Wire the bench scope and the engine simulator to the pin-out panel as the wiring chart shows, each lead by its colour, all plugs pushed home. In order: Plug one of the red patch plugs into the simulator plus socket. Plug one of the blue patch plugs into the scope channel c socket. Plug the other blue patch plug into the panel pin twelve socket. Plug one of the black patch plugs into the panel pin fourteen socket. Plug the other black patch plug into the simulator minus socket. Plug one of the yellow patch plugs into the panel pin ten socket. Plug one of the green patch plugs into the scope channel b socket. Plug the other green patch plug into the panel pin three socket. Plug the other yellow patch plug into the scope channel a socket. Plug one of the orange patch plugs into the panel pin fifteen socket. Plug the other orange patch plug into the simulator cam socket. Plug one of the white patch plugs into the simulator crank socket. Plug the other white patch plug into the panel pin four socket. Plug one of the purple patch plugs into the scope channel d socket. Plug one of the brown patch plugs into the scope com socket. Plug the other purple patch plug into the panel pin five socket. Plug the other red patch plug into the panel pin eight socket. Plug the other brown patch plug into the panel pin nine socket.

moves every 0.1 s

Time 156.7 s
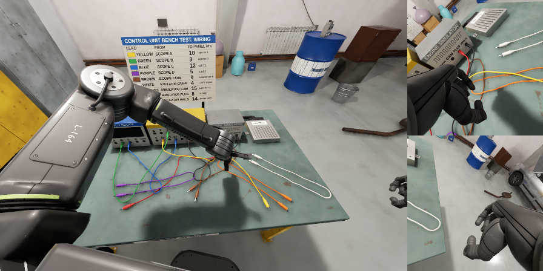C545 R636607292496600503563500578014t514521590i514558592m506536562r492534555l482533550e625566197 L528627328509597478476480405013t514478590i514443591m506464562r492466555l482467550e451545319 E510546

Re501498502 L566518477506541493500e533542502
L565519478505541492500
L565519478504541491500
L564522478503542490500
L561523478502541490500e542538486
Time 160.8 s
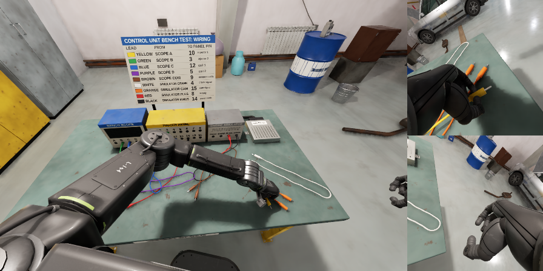C545 R636607292496600503563500578014t514521590i514558592m506536562r492534555l482533550e625565197 L563647302506598479404500473000t515471590i516454592m506464557r492466551l482467546e466584313 E510546

L488466516499488502500e487480510
L475462525498480504500m500500497r500500498l500499498
L462458531498474505500
L449460533497470506500
L442464532497469505500m500499499r500499498l500499499
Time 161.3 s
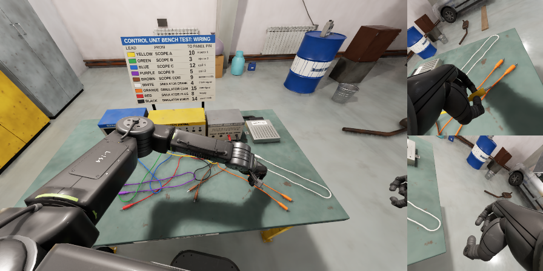C545 R636607292496600503563500578014t514521590i514558592m506536562r492534555l482533550e625565197 L549630314507597478419493441000t515471590i516454591m506464553r492466549l482466544e454575318 E510546

L437471530496468505500e449479503
L434475528495468505500
L431479526495468505500
L429483524494469505500r499499499l500500499
L428486523494469504500
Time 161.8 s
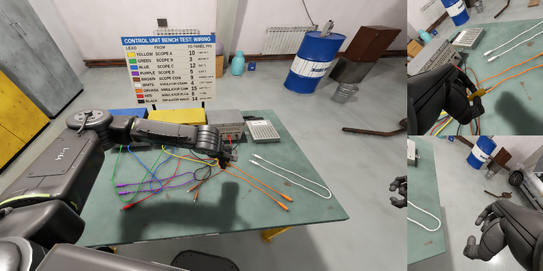C545 R636607292496600503563500578014t514521590i514558592m506536562r492534555l482533550e625565197 L519620326513596476457483411000t515471590i516454591m506463553r492465547l482465543e430567316 E510546

L427488522493468504500e447481483
L426490522493468503500e450476480
L426492520493468502500e452479476
L425494519493468502500e451485471
L425495518493468501500e455483469
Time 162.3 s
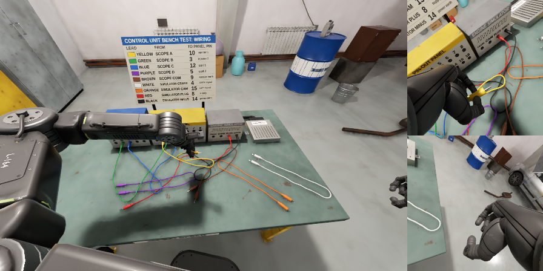C545 R636607292496600503563500578014t514521590i514558592m506536562r492534555l482533550e625565197 L488616335523594475504473404000t515471590i516454592m506463553r491464547l481465542e407560306 E510546

L424497518493468500500e458487466
L424499517493468499500e461492464
L423501516493468499500
L423503514493468498500
L423505513494468498500
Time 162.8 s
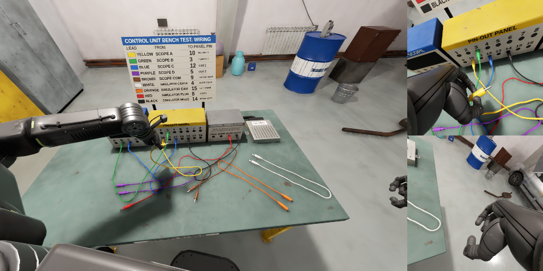C545 R636607292496600503563500578014t514521590i514558592m506536562r492534555l482533550e625565197 L455616343537591480547463420000t515471590i516454592m506463553r491464547l481465542e389557289 E510546

L424507512495468497500
L424509511495468496500
L424511510496468496500
L425514509496469495500
L426517507497468495500
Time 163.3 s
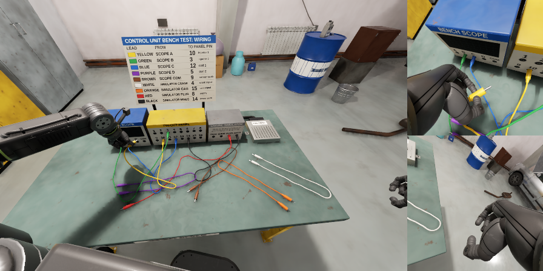C545 R636607293496600503563500578014t514521590i514558592m506536562r492534555l482533550e625565197 L422621348550586495576453454000t515471590i516454592m506463553r491464547l481465542e381558275 E510546

L427522504497468495500
L429528502498468495500
L435536497499468495500
L444543492499469495500
L461545488500473495500
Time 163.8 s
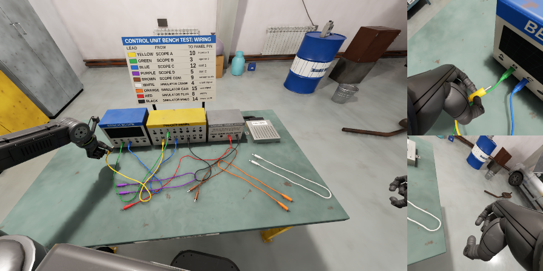C545 R636607293496600503563500578014t514521590i514558592m506536562r492534555l482533550e626565197 L394635348555581519583445495000t515471590i516454592m506463553r491464547l481465542e379559268 E510546

L478540488501478496500
L491527495501486498500
L497513504
hold
L500501504
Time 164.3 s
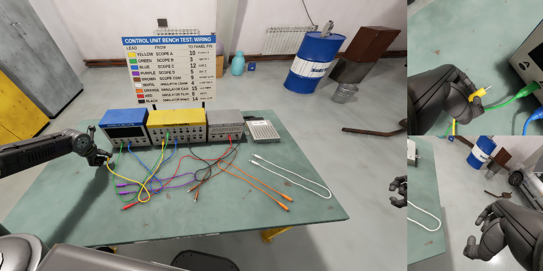C545 R636607293496600503563500578014t514521590i514558592m506536562r492534555l482533550e626565197 L390645348553580528581443508000t515471590i516454592m506463553r491464547l481465542e379562270 E510546

hold
L500499499
hold
L500499500
L499500508499499500500
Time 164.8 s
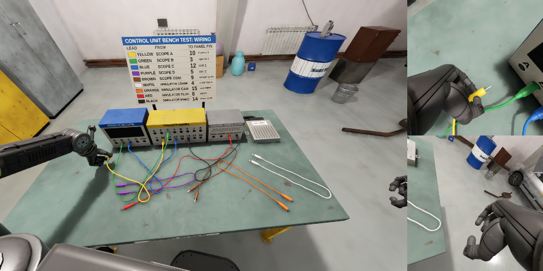C545 R636607293496600503563500578014t514521590i514558592m506536562r492534555l482533550e626565197 L390645348553580528582443508000t515471590i516454592m506463553r491464547l481465542e379562270 E510546

L499501516
L498501524499498500500e511503524
L498501527
L498500526
L498500521
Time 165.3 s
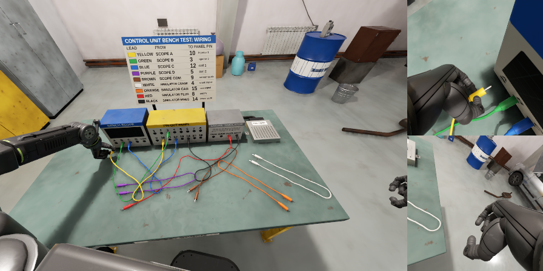C546 R636607293496600503563500578014t514521590i514558592m506536562r492534555l482533550e626565197 L389646359553580528581443511000t515471590i516454592m506463553r491464547l481465542e384564279 E510546

L499499515
L499499511500499500500
L499499507
L499500506
L500499505
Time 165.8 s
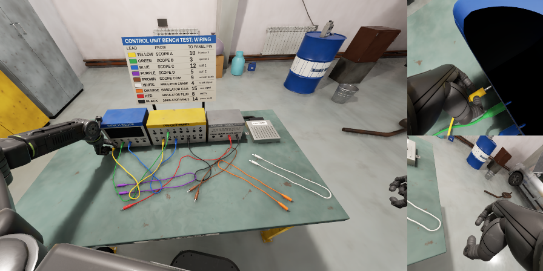C545 R636607292496600503563500578014t514521590i514558592m506536562r492534555l482533550e626565197 L388646363553580528581442511000t515471590i516454592m506463553r491464547l481465542e387565284 E510546

L499499506
L500499506
L500499507
Lt504479487i505520483r500499500
hold
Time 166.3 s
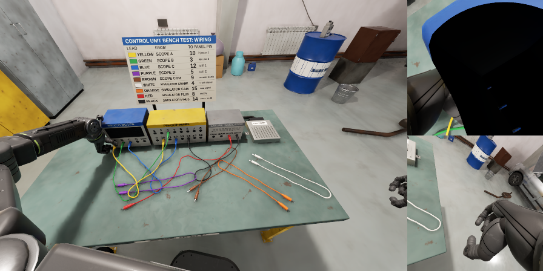C545 R636607293496600503563500578014t514521590i514558592m506536562r492534555l482533550e626565197 L388646366553580528581443511000t514471590i516454592m506463553r491464547l481465542e388566287 E510546

hold
hold
L501499503
L501499504
L502498506
L502498506
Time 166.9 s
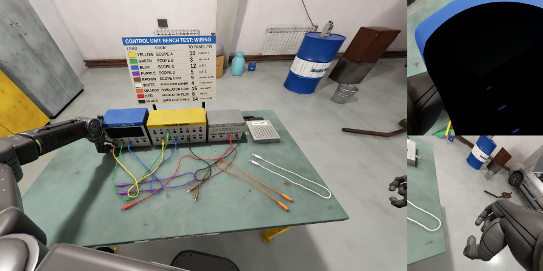C545 R636607293496600503563500578014t514521590i514558592m506536562r492534555l482533550e626565197 L388646367553580528581443512000t514471590i516453592m506463553r491464547l481465542e389566288 E510546

L503498507
L503498507
L503498507
L502498507
L501498508
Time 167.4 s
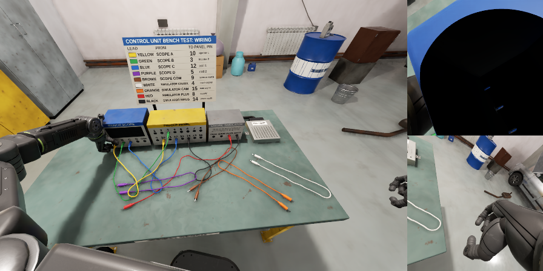C545 R636607293496600503563500578014t514521590i514558592m506536562r492534555l482533550e626565198 L388646368553580528581443512000t513470589i515453592m506463553r491464547l481465542e390567289 E510546

L501499507
hold
hold
Lt507480488
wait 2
L502499501t503489495i502512492
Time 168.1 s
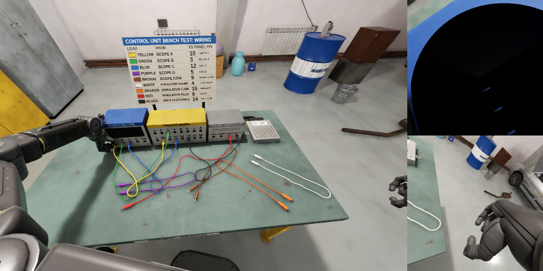C545 R636607293496600503563500578014t514521590i514558592m506536562r492534555l482533550e626565198 L388646368553580528581443512000t513471590i516453592m506463553r491464547l481465542e390567289 E510546

L501499498t499500500i500501500
L501499498t499501500i499499500
L500498498t499502500i499499500
L498495496i500499499
L494490492500502500500t500503500i500499500
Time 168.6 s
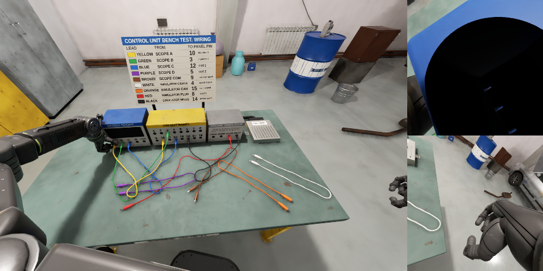C546 R636607292496600503563500578014t514521590i514558592m506536562r492534555l482533550e626565197 L387645366553580528581443511004t512473590i515450592m506463553r491464547l481465542e389566287 E510546

L491484487499508500500t500508501i499491499m500501503r500501503l500501503
L489480481497516499500t501506501m500500505
L487476473495523499500i499494499m500500505r500502506l501502505
L487472467494528498500m500500505r500500503l500501502
L486469462493531498500t501500500m499500505r500500503l500500501
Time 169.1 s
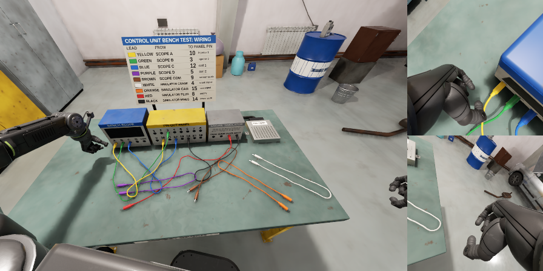C545 R636607292496600503563500578014t514521590i514558592m506536562r492534555l482533550e626565197 L383635356559581507581442491014t513479591i514442591m506463559r492465552l482467547e383562279 E510546

L488470461493531498500r500500502l500500501
L490474465494528498500
L493480472495523499500i500500501r500500502
L496488483497514499500l501500501
L498494492498507499500r500500501l501500501
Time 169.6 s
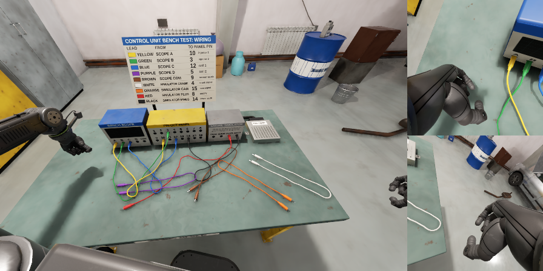C545 R636607293496600503563500578014t514521590i514558592m506536562r492534555l482533550e626565197 L379626343558579481572439468014t514479591i514442592m505463562r492465555l482467548e379559270 E510546

Lr500501501l500500501
Ll500500501
Ll500500501
L500498499
L500492499
L500485499
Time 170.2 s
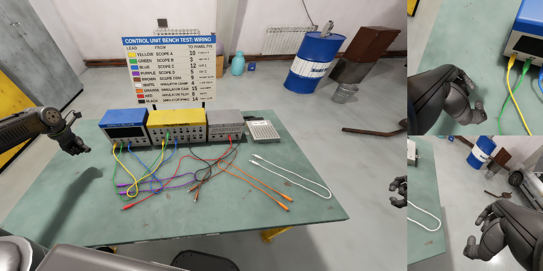C545 R636607293496600503563500578014t514521590i514558592m506536562r492534555l482533550e626565197 L379625342558579480572438468014t514479591i514442592m505463562r492466556l482467550e379559270 E510546

L500480499
L500480499
L500486499
hold
hold
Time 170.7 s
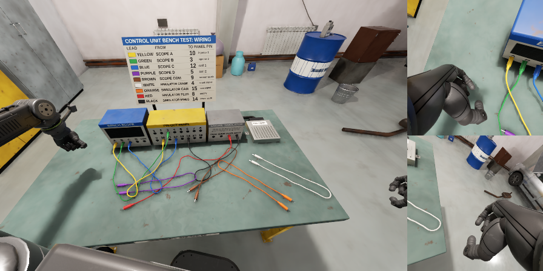C545 R636607293496600503563500578014t514521590i514558592m506536562r492534555l482533550e626565197 L379618342558579480572438468014t514479591i514442592m505463562r492466556l482467550e379558269 E510546

hold
hold
B499501506
B498502516
B497503528
B496503539
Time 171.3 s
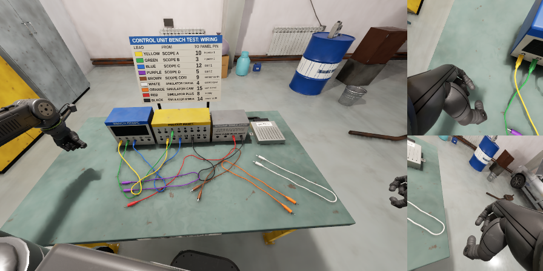C545 R636607292496600503563500578014t514521590i514558592m506536562r492534555l482533550e625565197 L379618342558579479572438468014t514479591i514442592m505463562r492466556l482467550e378558268 E510546

B494505549
B493506558
B492506566
B492506573
B491507577
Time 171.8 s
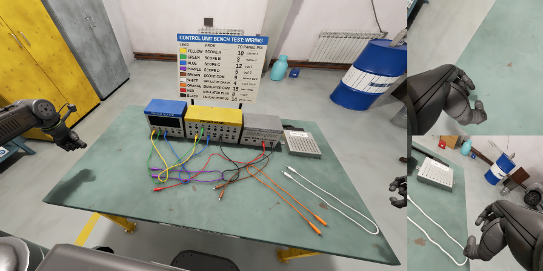C545 R636607292496600503563500578014t514521590i514558592m506536562r492534555l482533550e626565197 L379618342558579480572438468014t514479591i514442592m505463562r492466556l482467550e379558268 E510546

L501499499 B491508579
B490508580
B491508579
B491507576
B492507571
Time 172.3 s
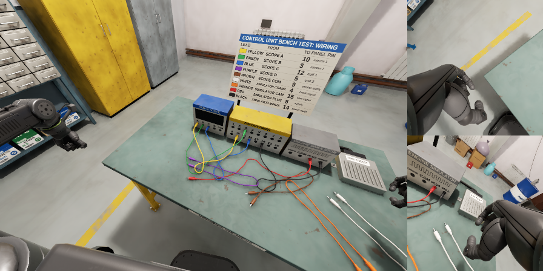C545 R636607293496600503563500578014t514521590i514558592m506536562r492534555l482533550e626565197 L379618342559578480572438468014t514479591i514442592m505463562r492466556l482467550e379558268 E510546

B492506565
B493506557
B494505548
B496504538
B497502527
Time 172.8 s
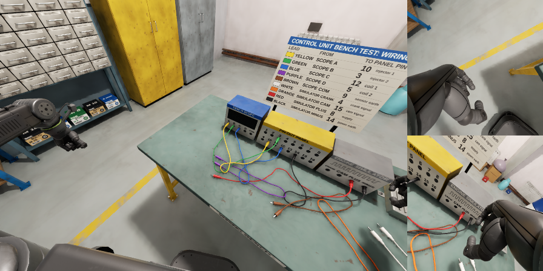C545 R636607293496600503563500578014t514521590i514558592m506536562r492534555l482533550e626565197 L379618343559578480572438468014t514479591i514442592m505463562r492466556l482467550e379558269 E510546

B498501515
hold
hold
hold
hold
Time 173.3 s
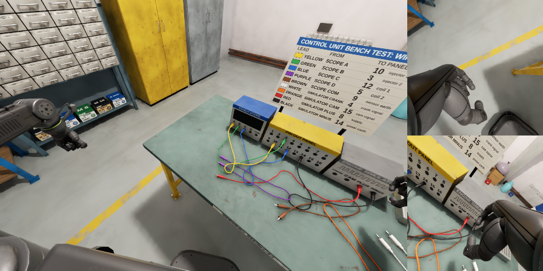C545 R636607293496600503563500578014t514521590i514558592m506536562r492534555l482533550e626565197 L379618342558579480572438468014t514479591i514442592m505463562r492466556l482467550e378558269 E510546

hold
E499500
E486500
E460500
E426500
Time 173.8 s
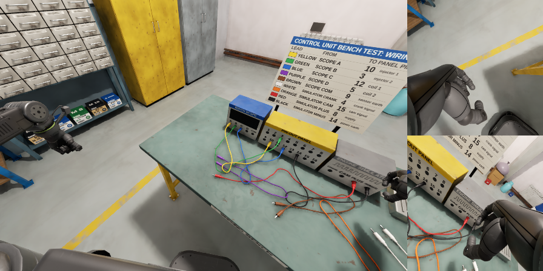C545 R633607300496600503559500581014t514521590i514558592m506536562r492534555l482533550e627565203 L373618336559579483573438472014t514479591i514442592m505463562r492466556l482467550e377558262 E507546

E394500
E370500
E359500
E361500
E377500
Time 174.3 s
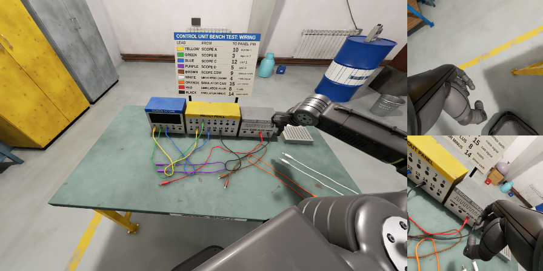C545 R564607364495600500498500600014t514521590i514558592m506536562r492534555l482533550e618565285 L336618236558579522576438522014t514479591i514442592m505463562r492466556l482467550e383558179 E470546

E405500
E441500
hold
hold
hold
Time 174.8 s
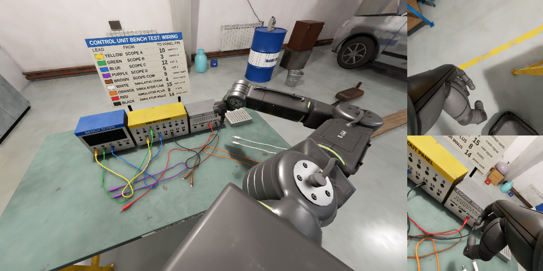C545 R516607377495600498465500594014t514521590i514558592m506536562r492534555l482533550e594565320 L344618180547579540564438546014t514479591i514442592m505463562r492466556l482467550e407558143 E450546

hold
hold
hold
R508503491498488498500i500499500 L506491498499509513500
R516507482495476495500 L513483497497518527500
R526514472492463494500e515506475 L524476501495526538500
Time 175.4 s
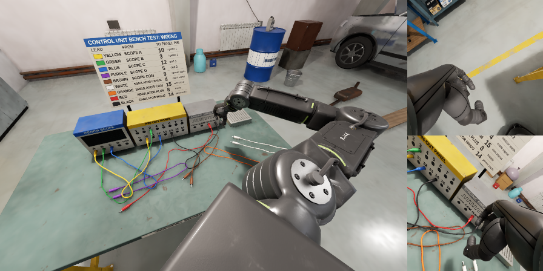C545 R519609373500600494449505586013t514521590i514557592m506536562r492534555l482533550e596565317 L346616179536588532580454538014t514479591i514442592m505463562r492466556l482467550e413557137 E450546

R532519466490457494500e515505474 L533475509494531541500
R534524463488453496500e513504476 L538477518492534536500
R534526462488452497500e510505479 L538482523490535527500
R533527462489451500500 L531488522489531517500
R533527461490451502500e507494487 L523493518490525510500
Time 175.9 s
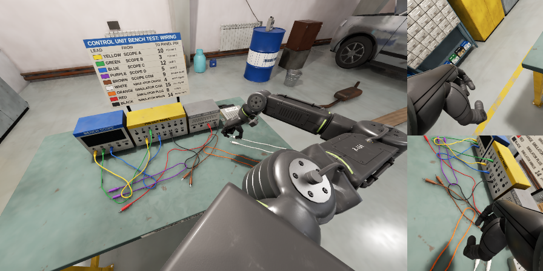C545 R534620357514598484406518529013t514521590i514557592m506536562r492534555l482533550e600568307 L359607186502600509600498494014t514479591i514442592m505463562r492466556l482467550e430554124 E450546

R533528461492451504500e506480493 L514497510494516504500
R533528461493452506500e503469501
R534530462495452507500e502471502
R534531462497452509500e499473507
R534533463500451510500e495477510 L500500500500500500500
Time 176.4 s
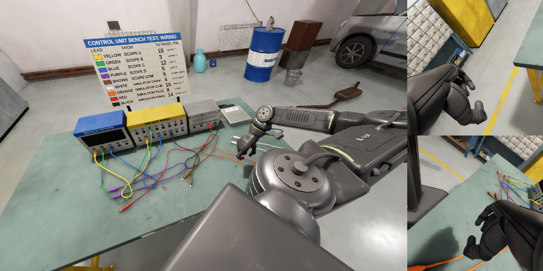C545 R549633340515598488411509456013t514521590i514557592m506536562r492534555l482533550e602558306 L361607188501600505599500484014t514479591i514442592m505463562r492466556l482467550e432554124 E450546

R533534465501452511500e495481511
R527532471501457510500e493489514 L500500500
R520527479501465509500e493493514
R512518488501478505500e493496513
hold
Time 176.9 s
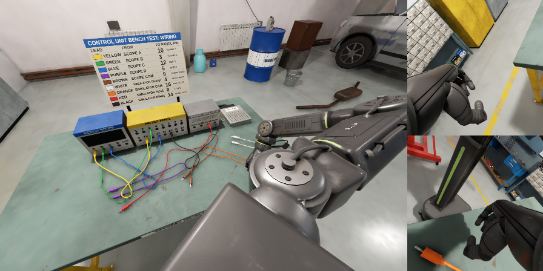C545 R558645331506600496445500416013t514521590i514557592m506536562r492534555l482533550e600552311 L361607188501600505599500484014t514479591i514442592m505463562r492466556l482467550e432553124 E450546

hold
R500500500500500500500
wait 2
Rt500498504i500504505m499500504
Rt500490511i500514512m499504519
Rt501481514i503524513m499523537
